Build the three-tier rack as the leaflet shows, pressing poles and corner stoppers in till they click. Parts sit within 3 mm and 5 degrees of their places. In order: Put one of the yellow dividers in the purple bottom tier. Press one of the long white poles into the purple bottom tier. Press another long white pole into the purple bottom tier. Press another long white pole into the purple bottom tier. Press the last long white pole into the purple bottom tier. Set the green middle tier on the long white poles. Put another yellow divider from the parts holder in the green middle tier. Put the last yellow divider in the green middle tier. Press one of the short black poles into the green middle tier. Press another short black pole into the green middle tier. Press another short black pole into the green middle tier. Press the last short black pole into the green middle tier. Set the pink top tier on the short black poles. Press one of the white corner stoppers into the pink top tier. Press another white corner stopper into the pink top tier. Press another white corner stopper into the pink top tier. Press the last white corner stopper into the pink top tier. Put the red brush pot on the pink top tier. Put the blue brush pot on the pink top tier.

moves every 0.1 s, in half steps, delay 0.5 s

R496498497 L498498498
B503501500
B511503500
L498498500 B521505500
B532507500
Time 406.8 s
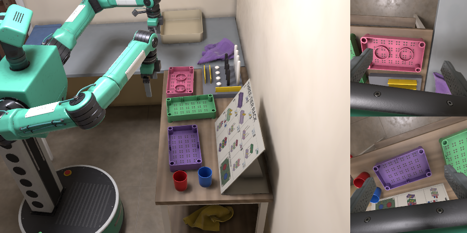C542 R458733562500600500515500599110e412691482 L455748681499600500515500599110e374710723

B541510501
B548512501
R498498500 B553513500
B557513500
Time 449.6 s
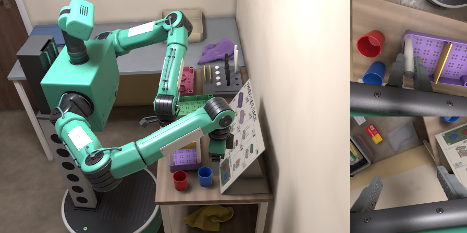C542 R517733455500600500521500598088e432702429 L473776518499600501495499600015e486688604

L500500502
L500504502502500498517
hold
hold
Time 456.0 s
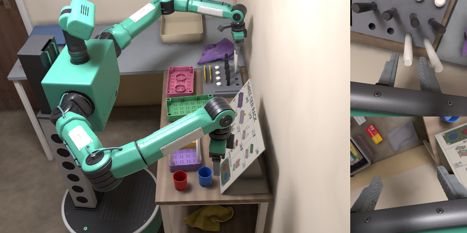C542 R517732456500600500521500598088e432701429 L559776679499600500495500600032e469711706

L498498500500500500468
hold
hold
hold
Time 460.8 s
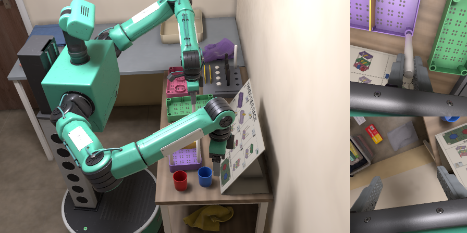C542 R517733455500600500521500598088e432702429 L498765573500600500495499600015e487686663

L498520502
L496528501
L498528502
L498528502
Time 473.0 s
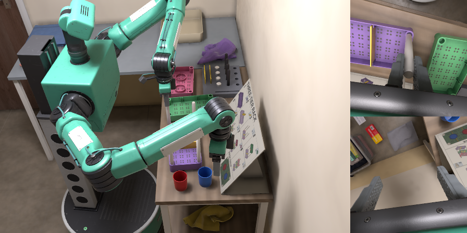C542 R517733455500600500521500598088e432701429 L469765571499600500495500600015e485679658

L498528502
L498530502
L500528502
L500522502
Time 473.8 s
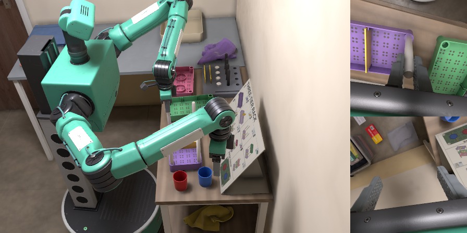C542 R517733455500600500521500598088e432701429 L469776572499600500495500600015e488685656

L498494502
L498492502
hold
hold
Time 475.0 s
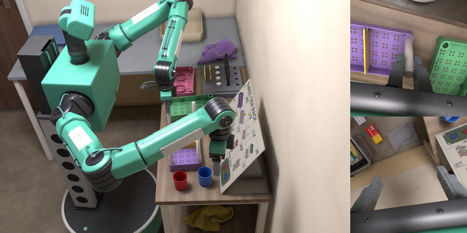C542 R517732455500600500521500598088e432701429 L470776572499600501495499600021e488684656

L499464504
L499436504500504500500
L503420507500508500500e477470526
L519428518500518500500e478482539
L535450531500528500500e486504550
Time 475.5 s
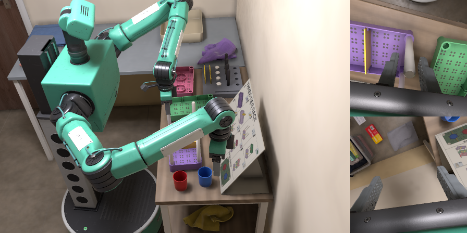C542 R517733455500600500521500598088e432701429 L470775572499600500495500600032e488684656

L545474539500534500500e494520552
L547492542500538500500
L545502539500538498500
L543508539500538498500
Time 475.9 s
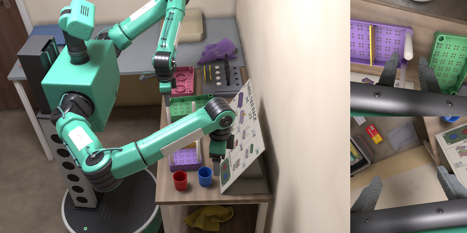C542 R517733455500600500521500598088e432702429 L471761573499600500502500600032e483679662

L543510539500538498500
L543512539500538500500
L546514537500538500500
L546516537500538500500e497526528
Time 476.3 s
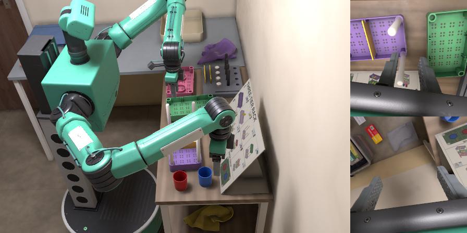C542 R517733455500600500521500598088e432701429 L481758581499600500528500596032e482684672

L546518537500538498500
L543518539500538498500
L543520539502538498500
L545520539500538498500
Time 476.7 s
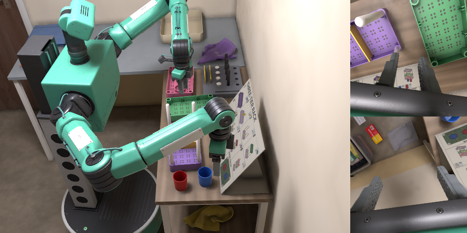C542 R517732455500600500521500598088e432701429 L491761588499600500553501585032e482691681

L544522537500538498500
L544522537500536500500
L544526537500538500500
L545532539500538498500e497522514
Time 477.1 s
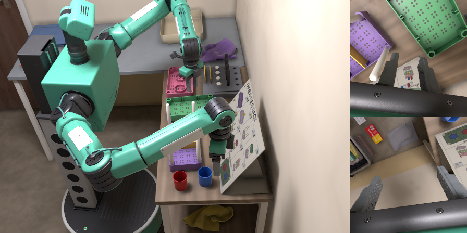C542 R517732455500600500521500598088e432701429 L500765596499600500574501567032e481696686

L545540539500538498500
L546546537500538498500
L544564535500536498500
L541578532500532498500
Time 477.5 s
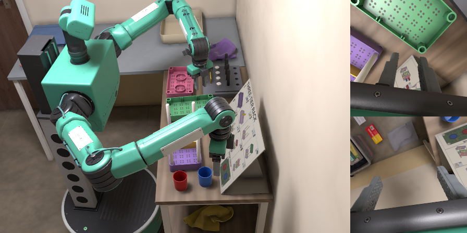C542 R517732455500600500521500598088e432701429 L510770603499600500589501545032e480703691

L528584526500524498500e508542500
L515578515500514498500e509534496
L505556507500506500500e510526492
L500534502e507518493
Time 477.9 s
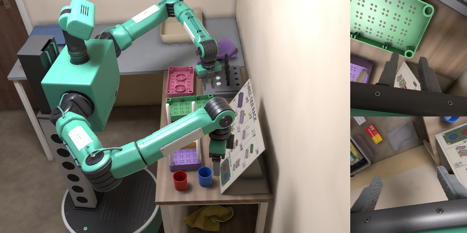C542 R517732455500600500521500598088e431701429 L520780611500600500598500519032e479709694

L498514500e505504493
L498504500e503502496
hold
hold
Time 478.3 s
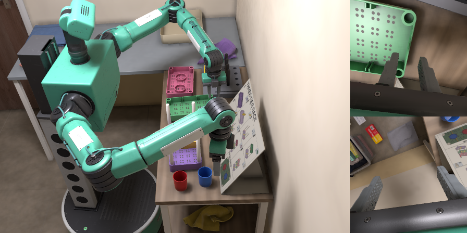C542 R517732456500600500521500598088e432701429 L524796615500600500600500507032e481716694

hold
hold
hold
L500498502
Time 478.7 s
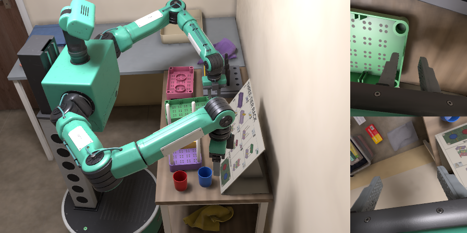C542 R517732455500600500521500598088e432702429 L524798614500600500600500507032e481717693

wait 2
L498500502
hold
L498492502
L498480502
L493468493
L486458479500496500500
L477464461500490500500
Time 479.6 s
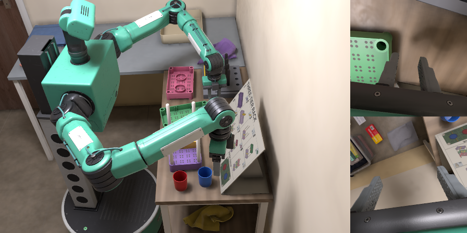C542 R517732455500600500521500598088e432702429 L524799615500600500600500507032e481717694

L470484445500486500500e521484465
L470508447500488500500e523496464
L479530463500492500500e520510471
L487538481500494500500
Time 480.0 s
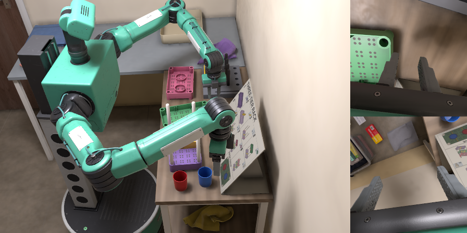C542 R517732456500600500521500598088e432702429 L523793613500600500600500508032e481714693

L495530493
L498516500
hold
L498500502
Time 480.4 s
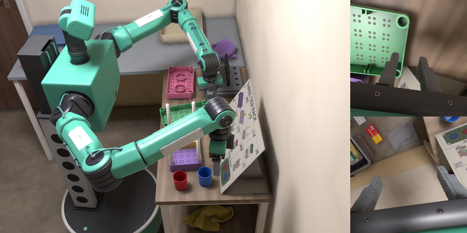C542 R517733455500600500521500598088e432702429 L518794603500600500599500516032e485713687

hold
hold
L498512502
L498528502
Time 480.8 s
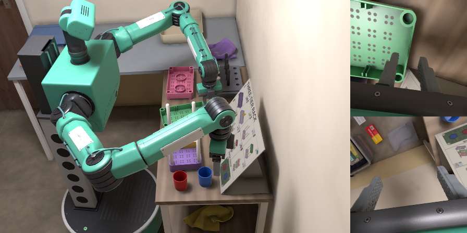C542 R517732455500600500521500598088e432702429 L517798602500600500598500518032e486715686

L498544502498500502500
L498552500
L498544502
L498528502
L500512500
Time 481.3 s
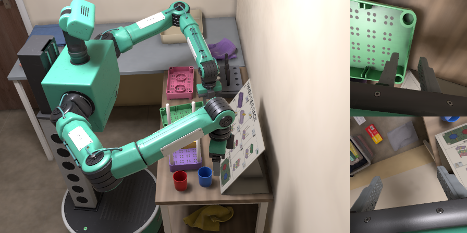C542 R517732455500600500521500598088e432702429 L517801602500600500598500517032e486717685

hold
hold
L498498502500500500468
hold
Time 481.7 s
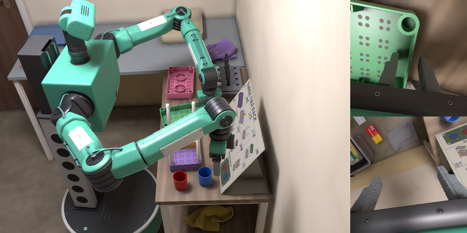C542 R517733455500600500521500598088e432702429 L517810602499600499598501517032e487722685

hold
hold
hold
hold
